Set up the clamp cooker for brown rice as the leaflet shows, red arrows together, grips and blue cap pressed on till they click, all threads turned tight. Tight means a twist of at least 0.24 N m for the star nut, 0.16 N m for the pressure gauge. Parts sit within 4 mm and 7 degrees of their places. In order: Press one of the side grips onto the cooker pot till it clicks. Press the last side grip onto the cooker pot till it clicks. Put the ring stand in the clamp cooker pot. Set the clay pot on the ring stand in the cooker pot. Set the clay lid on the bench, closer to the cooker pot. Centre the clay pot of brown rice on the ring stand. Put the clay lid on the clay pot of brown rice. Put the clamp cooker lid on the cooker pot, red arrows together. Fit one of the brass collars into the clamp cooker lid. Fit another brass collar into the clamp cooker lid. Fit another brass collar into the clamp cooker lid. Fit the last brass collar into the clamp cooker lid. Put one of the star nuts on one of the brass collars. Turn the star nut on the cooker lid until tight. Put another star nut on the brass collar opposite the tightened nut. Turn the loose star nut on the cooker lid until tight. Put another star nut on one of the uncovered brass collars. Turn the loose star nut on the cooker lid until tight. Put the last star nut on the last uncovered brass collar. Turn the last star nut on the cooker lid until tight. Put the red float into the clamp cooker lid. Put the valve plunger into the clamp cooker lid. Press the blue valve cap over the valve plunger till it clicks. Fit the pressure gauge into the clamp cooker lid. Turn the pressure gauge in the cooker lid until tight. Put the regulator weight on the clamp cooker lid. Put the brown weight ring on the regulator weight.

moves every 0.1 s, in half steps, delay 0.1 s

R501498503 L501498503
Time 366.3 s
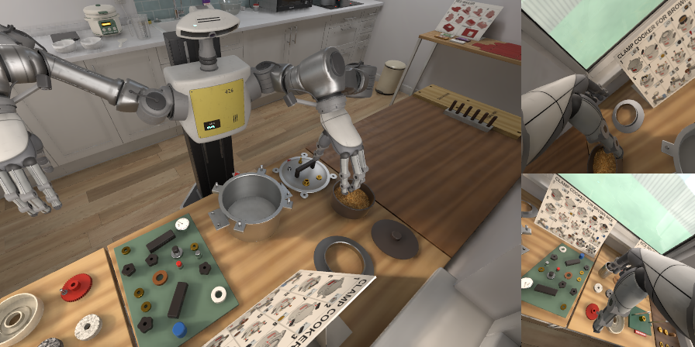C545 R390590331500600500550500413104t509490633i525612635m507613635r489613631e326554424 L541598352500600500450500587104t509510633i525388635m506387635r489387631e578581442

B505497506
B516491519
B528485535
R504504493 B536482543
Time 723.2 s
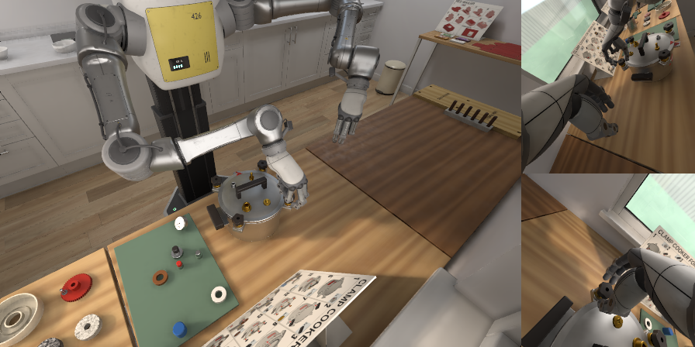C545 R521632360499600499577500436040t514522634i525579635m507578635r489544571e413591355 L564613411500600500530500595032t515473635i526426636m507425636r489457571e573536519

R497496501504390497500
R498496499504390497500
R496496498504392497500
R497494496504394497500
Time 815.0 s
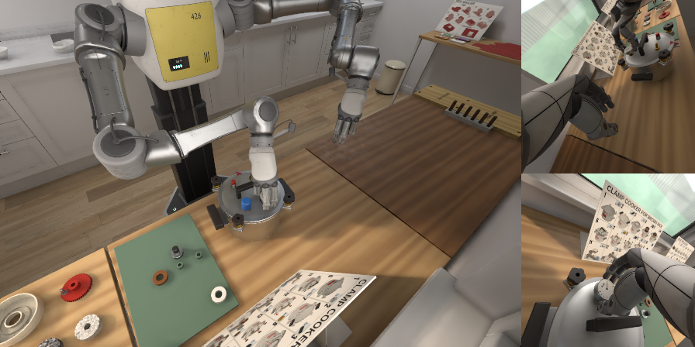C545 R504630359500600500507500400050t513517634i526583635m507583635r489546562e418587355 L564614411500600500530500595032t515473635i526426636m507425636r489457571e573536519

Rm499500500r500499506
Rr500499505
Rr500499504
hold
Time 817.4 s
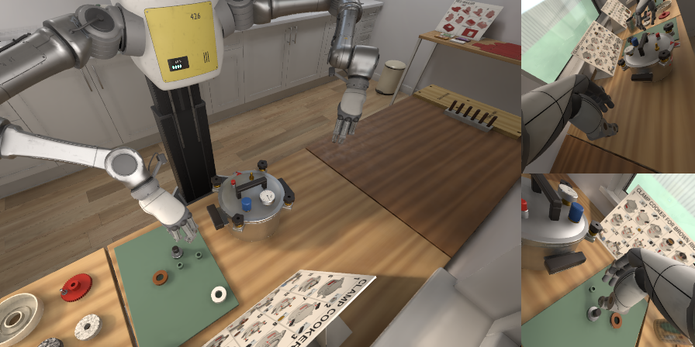C545 R443644335500600499587500451030t515528634i525574636m507574635r489544572e338558353 L564613411500600500530500595032t515473635i526426636m507425636r489457571e573536519

R470538489500486500500
R488522496
hold
hold
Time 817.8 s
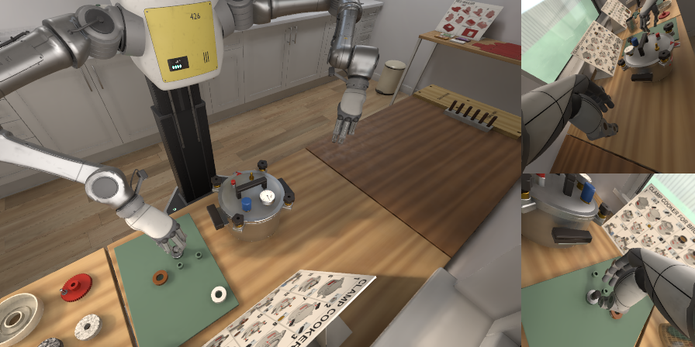C545 R437651333500600500591500459030t515528634i525574636m507574635r489544572e336559354 L564613411500600500530500595032t515473635i526426636m507425636r489457571e573536519

R498498504
R498502504
R498520504
R498540504t500502500i500498500m500499501
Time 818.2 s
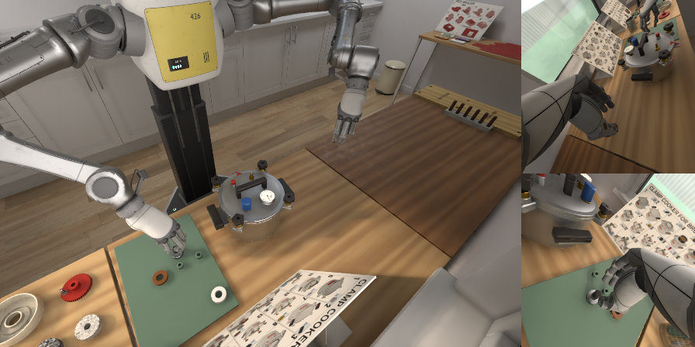C545 R437651333500600500591500459030t515528634i525574636m507574635r489544572e337560354 L564613411500600500530500595032t515473635i526426636m507425636r489457571e573536519

R499550502t500503499m500499500e515532497
R499546502500500500500t501508498i500496499m500497499r500500498e514532499
R499526502t500501500i500499500m500499500r501500500
R498510504m500499501
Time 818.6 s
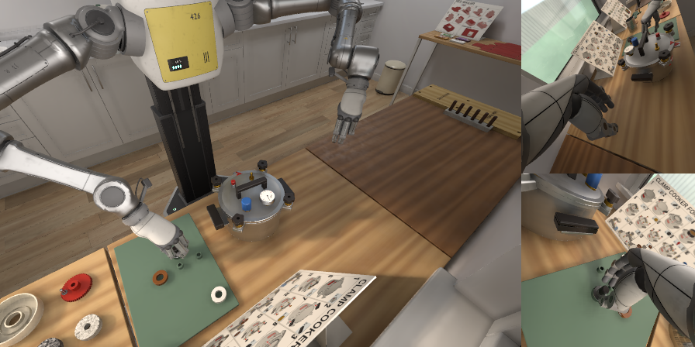C545 R437661334500600500591500459022t516533633i525571635m507572635r489544571e338566354 L564613411500600500530500595032t515473635i526426636m507425636r489457571e573536519

Rm500500501r500500501
Rt500500501i500498500m500499500
Rt501504500i500494500m500495500
Rt501506500m500494500
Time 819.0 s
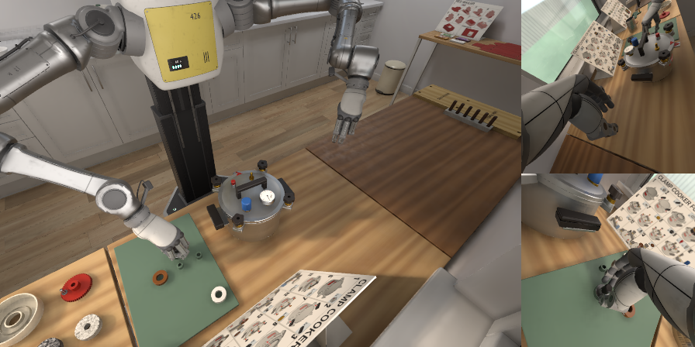C545 R437662334500600500591500459025t515530634i525571636m507572636r489544571e338567354 L564613411500600500530500595032t515473635i526426636m507425636r489457571e573536519

Rt501506500i500494500m500494500
Rt501505500i500494500m500494500
Rt500499500i500494500m500494500
Rt500502499i500498499m500499499
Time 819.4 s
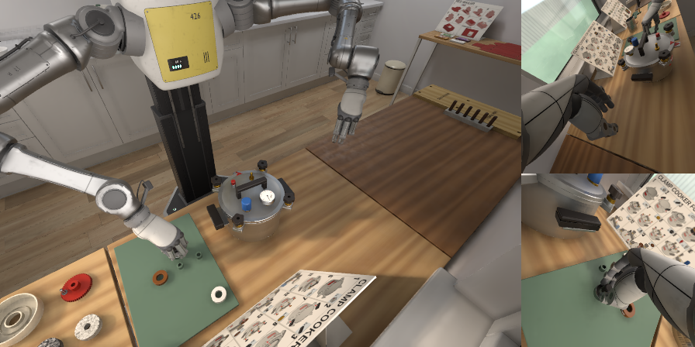C545 R437662334500600500591500459013t516536635i526564636m507565636r489544572e338567354 L564613411500600500530500595032t515473635i526426636m507425636r489457571e573536519

Rt501509497i499497498m500497497r500500499
Rt502518495i499495498m500495497r500500497
Rt502520493i498492497m500492496
Rt502518494r500500497
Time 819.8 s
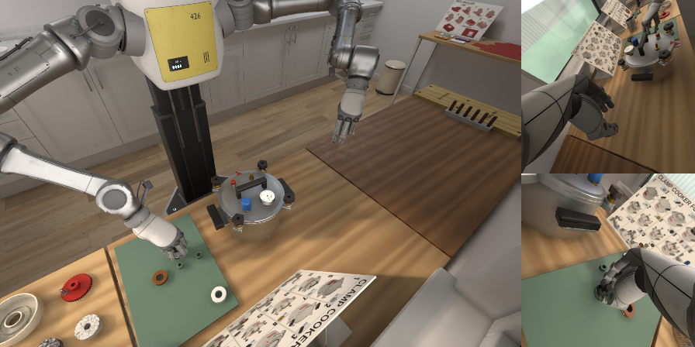C545 R437662334500600500591500459010t516537634i526563635m507564635r489544570e338567354 L564613411500600500530500595032t515473635i526426636m507425636r489457571e573536519

Rt501517494m499491496r500500497
Rt501516495r500500497
Rt501516495r500500497
Rt501516495r500501497
